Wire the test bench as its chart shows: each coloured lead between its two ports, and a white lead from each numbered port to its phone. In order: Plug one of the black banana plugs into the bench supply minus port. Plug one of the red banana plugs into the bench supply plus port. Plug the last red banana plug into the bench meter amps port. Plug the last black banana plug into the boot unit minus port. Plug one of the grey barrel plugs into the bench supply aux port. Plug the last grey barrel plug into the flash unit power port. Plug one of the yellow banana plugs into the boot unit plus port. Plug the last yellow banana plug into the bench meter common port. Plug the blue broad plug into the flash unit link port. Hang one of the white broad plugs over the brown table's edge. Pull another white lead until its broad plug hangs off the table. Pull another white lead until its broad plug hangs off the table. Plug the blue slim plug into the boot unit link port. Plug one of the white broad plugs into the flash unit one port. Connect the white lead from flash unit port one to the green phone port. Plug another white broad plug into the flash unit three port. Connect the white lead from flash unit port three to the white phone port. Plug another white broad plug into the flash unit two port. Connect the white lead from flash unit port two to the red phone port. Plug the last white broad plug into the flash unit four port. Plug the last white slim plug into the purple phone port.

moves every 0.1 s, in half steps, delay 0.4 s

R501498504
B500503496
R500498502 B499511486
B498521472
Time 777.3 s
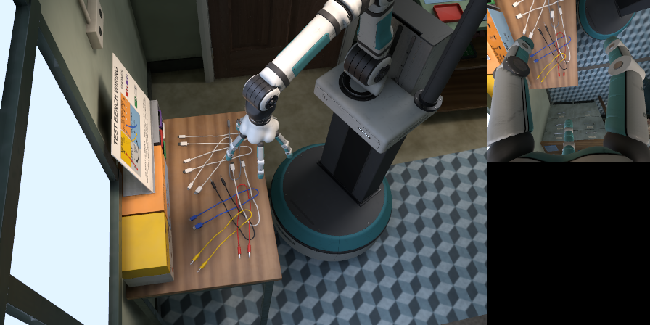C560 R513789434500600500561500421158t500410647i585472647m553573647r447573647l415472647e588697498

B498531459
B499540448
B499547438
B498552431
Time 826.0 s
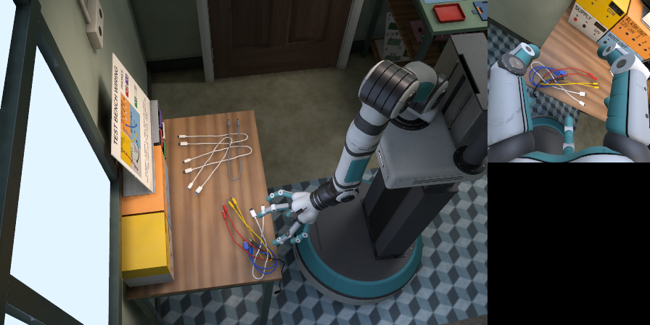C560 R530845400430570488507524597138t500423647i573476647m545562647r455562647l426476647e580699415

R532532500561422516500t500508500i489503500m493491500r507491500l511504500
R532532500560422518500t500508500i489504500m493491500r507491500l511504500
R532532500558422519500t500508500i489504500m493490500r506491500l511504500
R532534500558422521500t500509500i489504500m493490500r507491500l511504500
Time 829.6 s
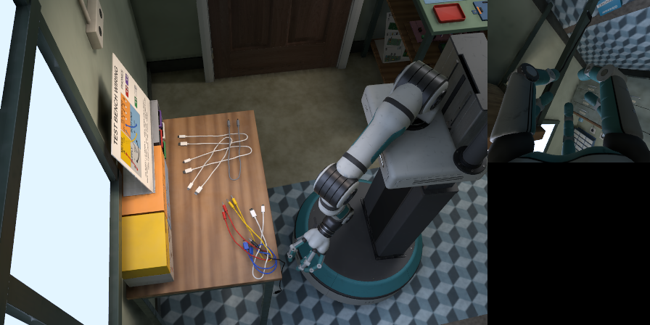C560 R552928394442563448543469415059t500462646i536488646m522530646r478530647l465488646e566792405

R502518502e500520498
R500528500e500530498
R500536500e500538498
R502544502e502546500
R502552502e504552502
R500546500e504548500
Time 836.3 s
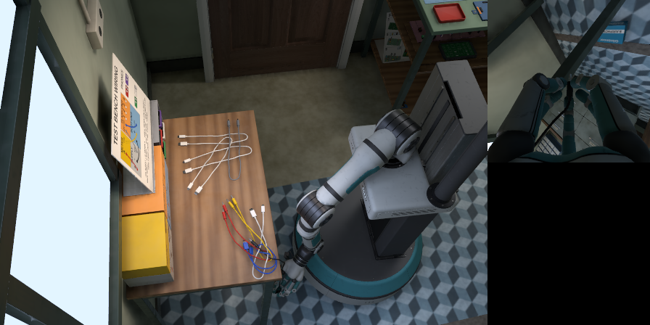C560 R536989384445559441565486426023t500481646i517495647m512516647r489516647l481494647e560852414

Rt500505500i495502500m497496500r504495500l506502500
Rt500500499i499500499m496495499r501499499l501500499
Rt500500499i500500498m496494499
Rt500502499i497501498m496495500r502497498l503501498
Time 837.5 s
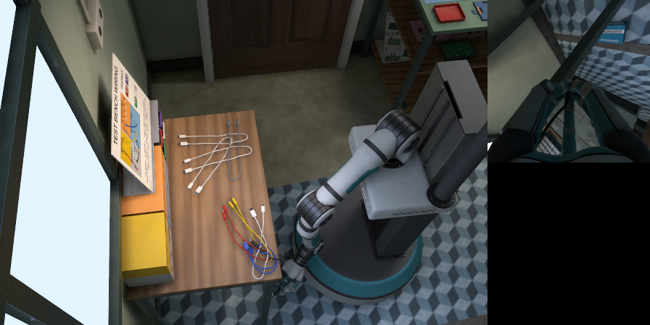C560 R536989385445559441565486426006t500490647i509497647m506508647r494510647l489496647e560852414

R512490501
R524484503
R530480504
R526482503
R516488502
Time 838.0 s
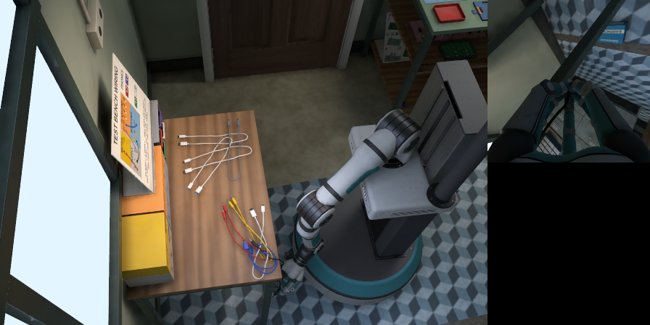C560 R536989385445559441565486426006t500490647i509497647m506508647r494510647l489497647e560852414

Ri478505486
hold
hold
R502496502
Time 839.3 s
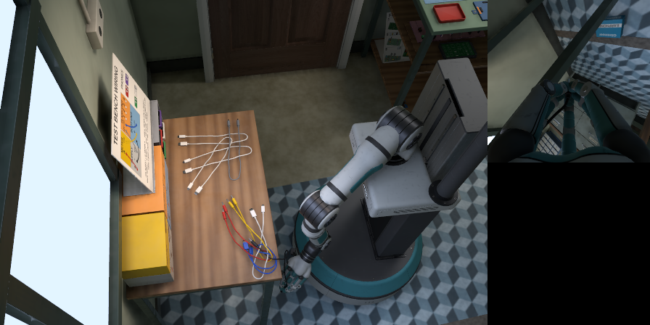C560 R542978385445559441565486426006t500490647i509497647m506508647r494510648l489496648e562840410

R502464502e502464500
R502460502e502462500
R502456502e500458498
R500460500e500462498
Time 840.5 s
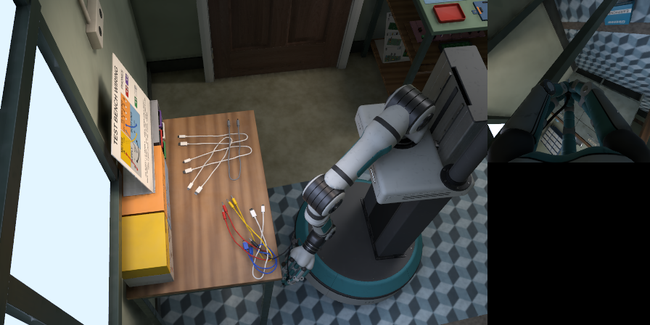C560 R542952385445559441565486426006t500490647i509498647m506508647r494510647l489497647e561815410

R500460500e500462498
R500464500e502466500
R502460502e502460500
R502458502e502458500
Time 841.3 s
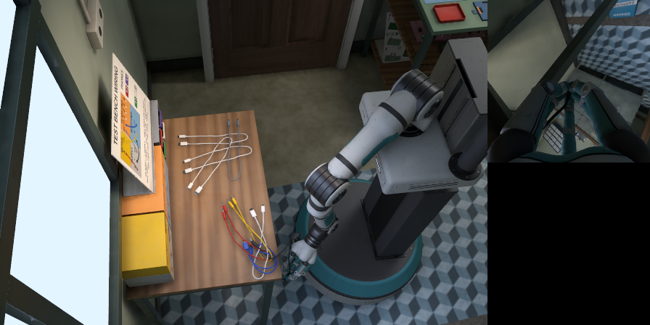C560 R542934385445559441565486426006t500490647i509498647m506508647r494510647l489497647e562796410

hold
R502482502499504496500
R504460502497508492500
R506430501494514485500
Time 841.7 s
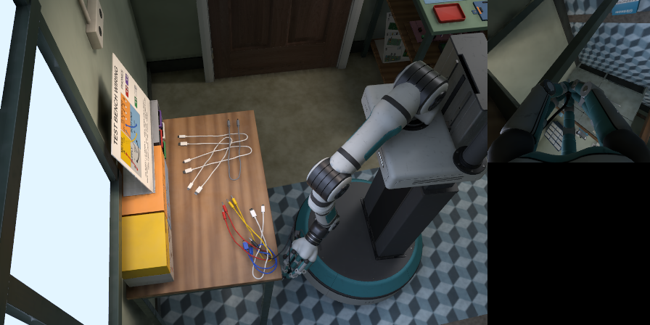C560 R542929385445559441565486426006t500490647i509498647m506508647r494510647l489497647e562793410

R506404501490520481500
R506384501489526478500
R508374501485530478500
R508370501481534477500
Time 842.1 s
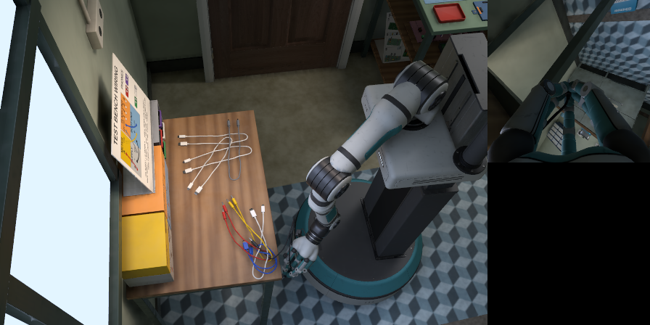C560 R543924385445560442561482423006t500490647i509498647m506508647r494510647l489497647e560784407

R506374501475540477500
R498392504461554473500
R491416505449570470500
R485442504444576467500
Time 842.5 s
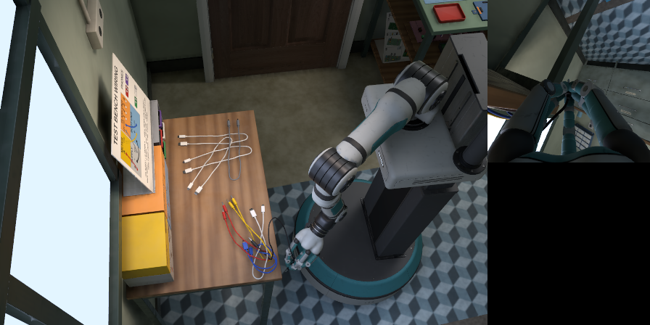C560 R544899385445564447540465415005t500490647i509498647m506508647r494510647l489497647e561756401

R483460504441576469500
R483468506439576472500
R483468506436574476500
R485470506434572478500
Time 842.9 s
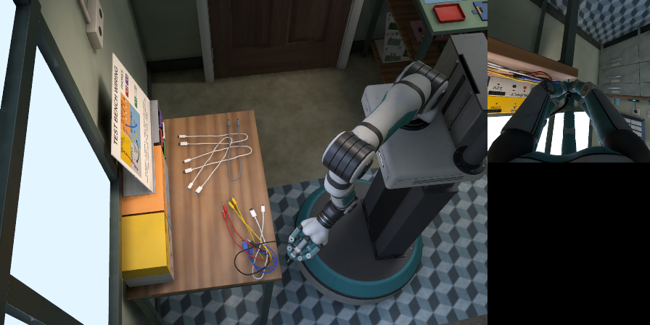C560 R543879386438563453500440420005t500490647i509498647m506508647r494510647l489497647e566741398

R485470506432572479500
R483470506430572483500
R483470504427570487500
R483470504425568489500
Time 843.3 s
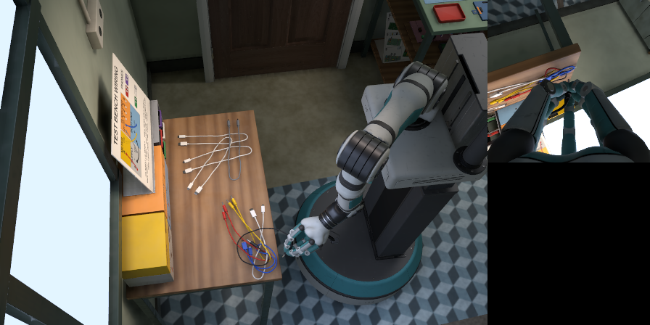C560 R539871387427558464446419477005t500490647i509498647m506508647r494510647l489497647e573734394

R485472506425566491500
R485472506422564494500
R481472504422564496500
R471474504421562500500
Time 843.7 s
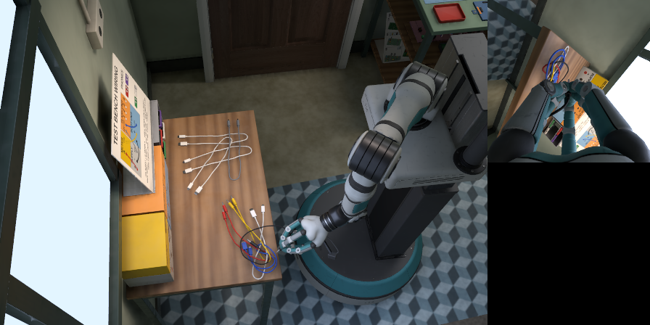C560 R535865388418552476443434550005t500490647i509498647m506508647r494510647l489497647e579731392

R459478507423560503500
R437488506433550506500
R417498506449538508500
R406508506471522506500
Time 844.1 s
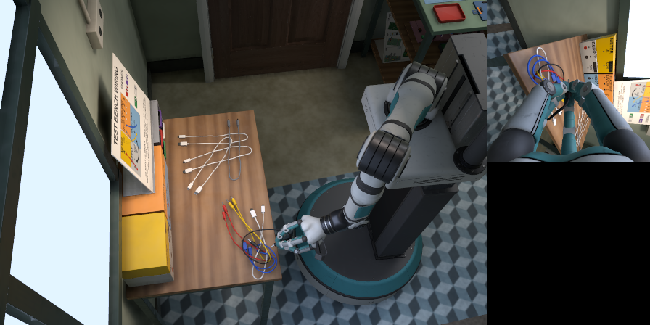C560 R531860389413547487472474593005t500490647i509498647m506508647r494510647l489497647e581728391

R405512504489508507500
R405514504497502508500
R405514502499498510500
R405514502501496510500
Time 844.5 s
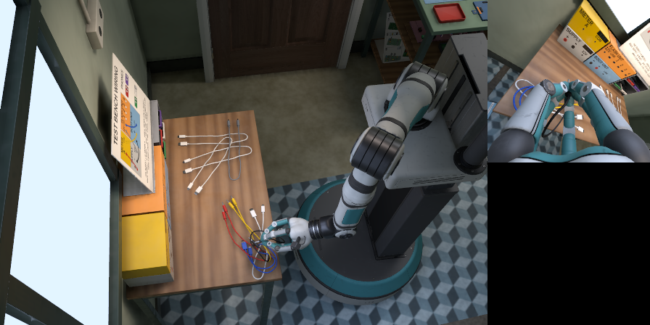C560 R517857390409541499509523597005t500490647i509498647m506508647r494510647l489497647e576730394

R405516504501496510500
R407520503501496510500
R413526501503496508500
R425530501501498506500
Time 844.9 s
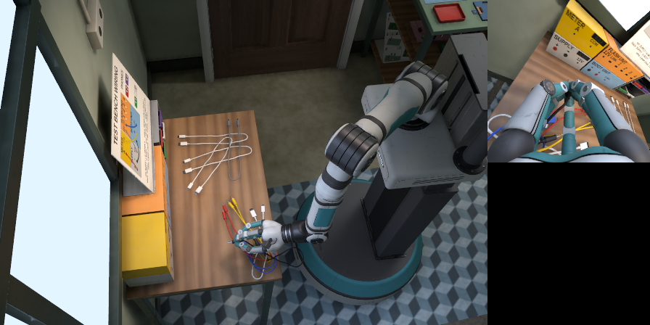C560 R493861391406535500511529595005t500490647i509498647m506508647r494510647l489497647e562740403

R437532500501498504500
R448536498
R452540496
R454544496500498502500
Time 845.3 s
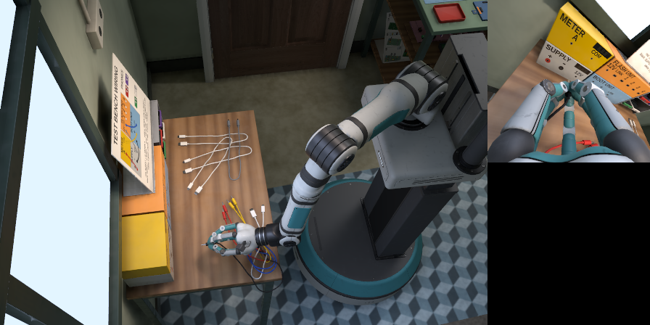C560 R475865390404529499508529595005t500490647i509498647m506508647r494510647l489497647e556748408

R456542497
R468534498
R480520500500498500500
R492508501
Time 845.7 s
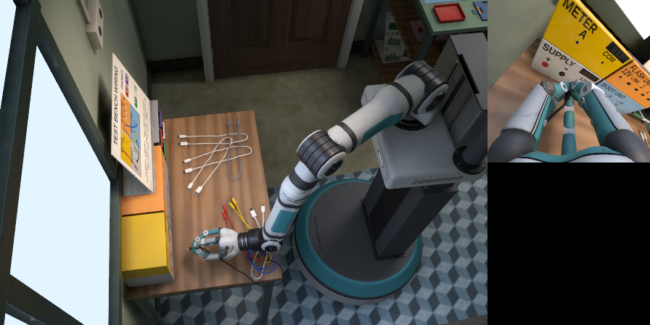C560 R462873390404527499507529596005t500490647i509498647m506508647r494510647l489496647e552761412

hold
hold
hold
R500498502
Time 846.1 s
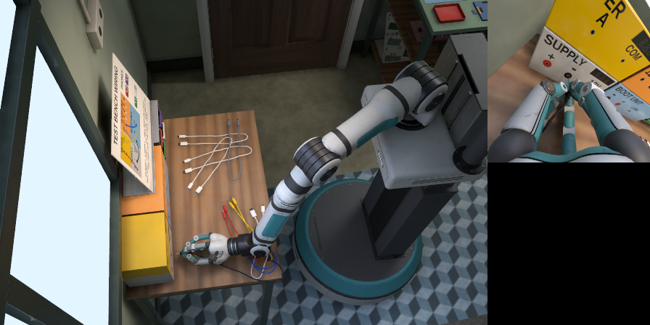C560 R454881389403526498506529596005t500490647i509498647m506508647r494510647l489496647e552773415

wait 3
R496496501500498502500
R492496501500496502500
R490498503498496500500
R492498503498496500500
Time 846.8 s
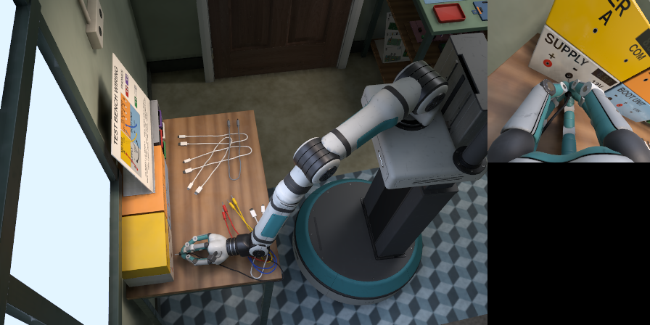C560 R453882389404526498506529596005t500490647i509498647m506508647r494510647l489496647e552774415

R492496501
R490498501
R490500501
R490502501
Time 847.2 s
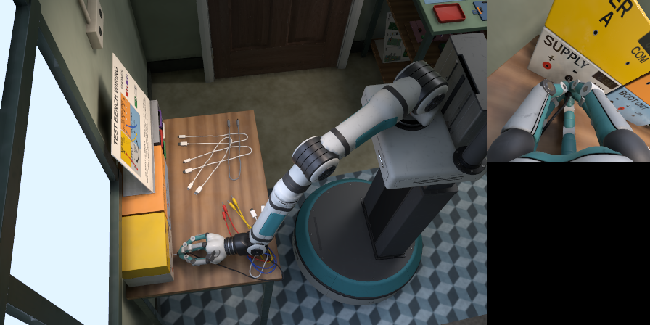C560 R451882389404526495503530595005t500490647i509498647m506508647r494510647l489496647e551774416

R488502501
R488502502
R492500503
hold
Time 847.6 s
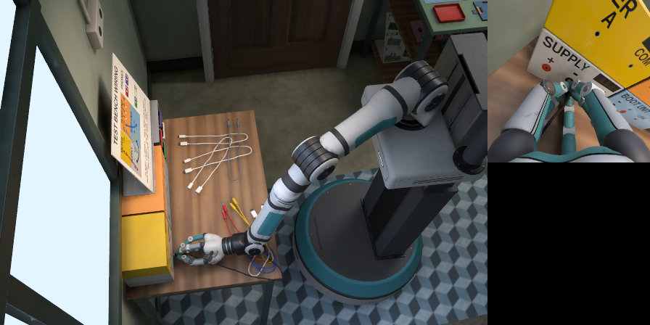C560 R450882388404526495503530595005t500490647i509498647m506508647r494510647l489496647e551775417

hold
hold
R492498503
R486498502
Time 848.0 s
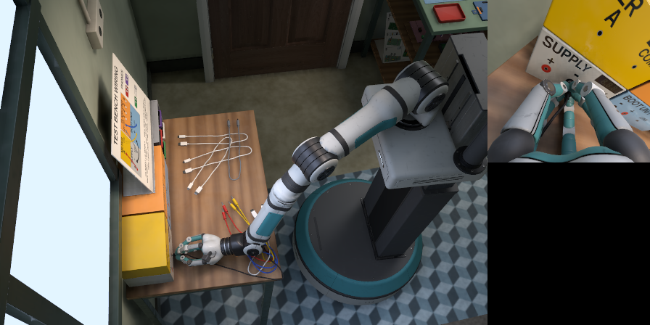C560 R448883388404526495503530595005t500490647i509498647m506508647r494510647l489496648e551777417

R484498502
R482498502
R480498501
R480498501
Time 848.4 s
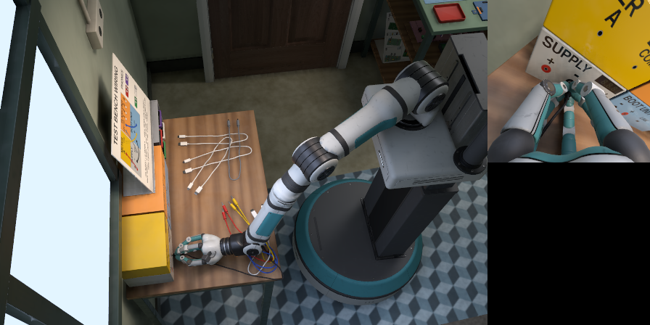C560 R448883388404526495503530595005t500490647i509498647m505509647r494510647l489496648e551777418

hold
R484498502
hold
hold
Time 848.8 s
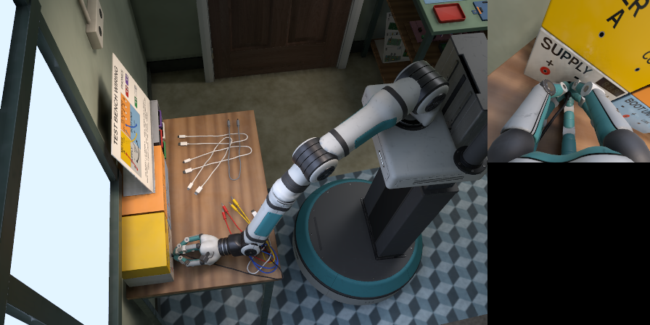C560 R447883388404526495503530595005t500490646i509498647m505509646r493510647l489496648e551779418

R494498503
R501498504m490484488
R502498502t500507495i488503492m494490492r508488491l514504491
Rt500496498i501498497m502501497r500499496l501500496
Rt500489500i511495500m507508500r494507499l491498499
Rt500488500i512495500m508509500r493508499l490497499
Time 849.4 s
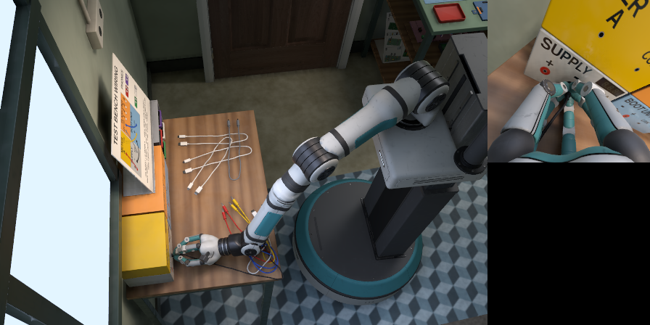C560 R447883388404526495503530595005t500490646i509498647m505509646r493510647l489496648e551778418

Rt500491501i513495501m507509502r493509501l490497500
Rt500497500i506498500m503505501l492498500
R505502505t500500501i502500501m501501501l494499501
Rt500498501i502500501m501502501r496505501l492498501
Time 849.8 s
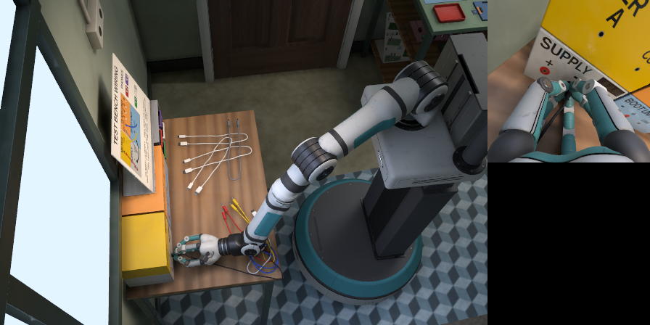C560 R446883388404526495503530595011t500486645i511497645m507510645r492511646l487495646e551778418

R516500504t500495500i504499500m503504500r494508500l489498500
R530496504t500495500r494508501l489498501
R544488503r494507501l490499501
R556478505502500498500
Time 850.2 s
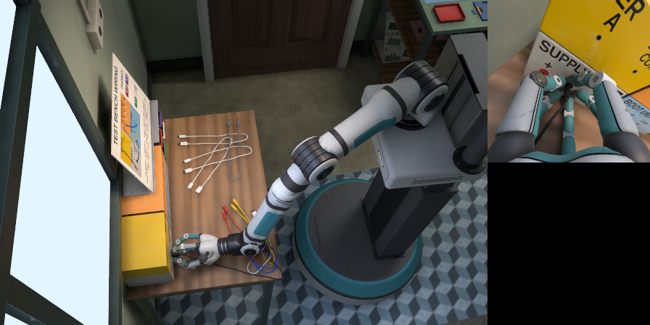C560 R446882388404526495503530595029t500478647i522493647m513518647r487519646l479492646e551777418

R562458506503500494500r500499500l497500501
R567440508501500490500r503496499l504501500
R575424513498502488500l506501500
R585418517494502485500r502497500
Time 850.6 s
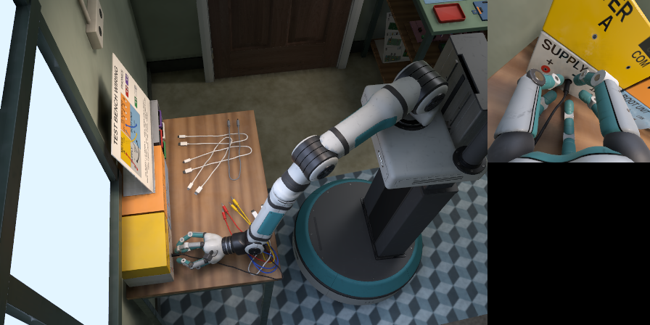C560 R451881389404526495503530595041t500473647i525492646m516522646r482526647l470490646e551773416

R594420522486506480500
R599424528479510475500
R603430531473514474500l501500500
R604436535467516474500
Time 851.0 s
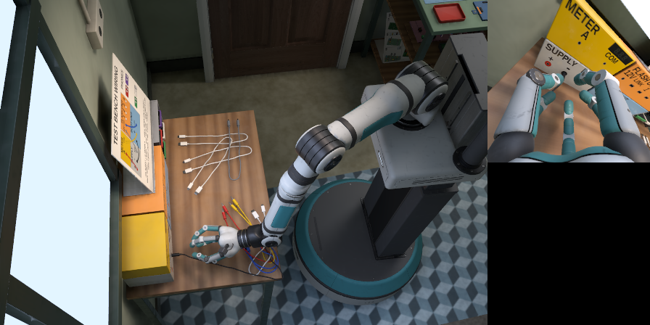C560 R466869390406533495505529596041t500473647i526492646m516522646r482524646l470491647e552752412

R606438537465520473500
R604438537467522474500
R599444534468520478500
R589450531472518480500
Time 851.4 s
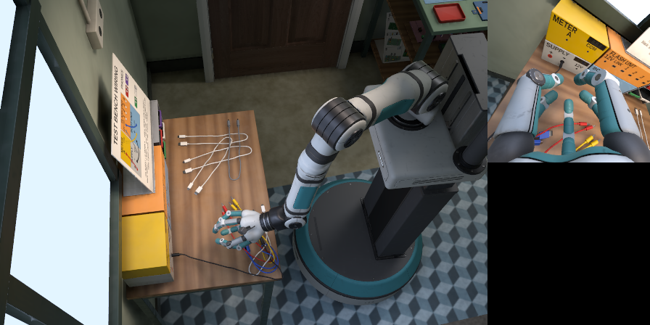C560 R487854396412547494516541590040t500473647i526492646m516522646r483523647l473491647e560724413

R564464522480514485500
R540476515487510490500
R519488508495506495500
hold
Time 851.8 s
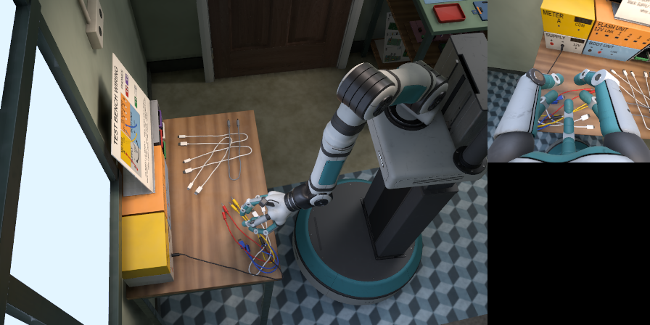C560 R511840404422562492539558572039t500473647i526492646m516522646r483523647l473491647e574699421

hold
Rt500499500i501499501m500501500
Rt500491503i512496504m505508503r495507503l488496504
Rt500471506i539487506m517524506r483523506l461488505
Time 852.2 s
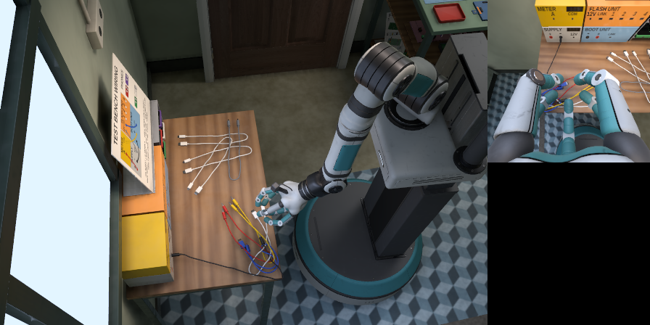C560 R518836406426566492547561564039t500473647i526492646m516522646r483523647l473491647e578694423

Rt500450503i562480497m528538504r474536503l439480497
Rt500449497i568478484m529539499r473537499l432478484
Rt500465494m523531494r477532494l453485483
Rt500483495i524492487
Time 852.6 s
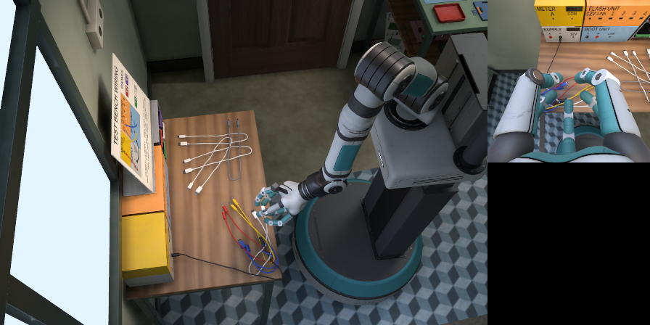C560 R518836406426566492547560564058t500463650i538488651m521530650r478529650l462487651e578694423

Ri513496491l488496491
Ri508497494l490497492
Ri507498494
R502500502500498500500t500505500i505498496m499499500r501499500
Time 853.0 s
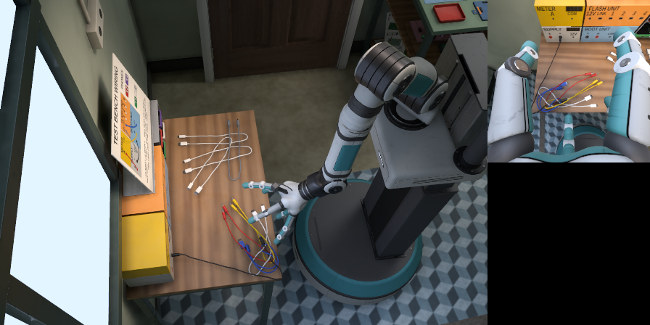C560 R518836406426566492547560564158t500412647i603467637m551570648r449569648l397467637e578694423

R501502504506492497500t500508500m497496500r503496500
R499506506517482494500t500511500m495493500r505493500
R493512507531464490500t500510500m494492500r506492500
R491520509544446483500t500508500m494491500r506491500
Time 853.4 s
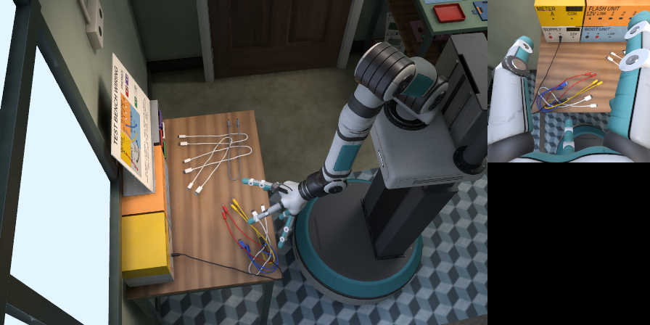C560 R518836406426566492547560564158t500410647i610464631m553573647r447573647l388464630e578694423

R489524511553432482500t500506500m494491500r506491500
R488526513553424482500t500504500m494491500r506491500
R488526515547418482500t500504500m493491500r507491500
R488526515543414481500t500506500m493491500r507491500
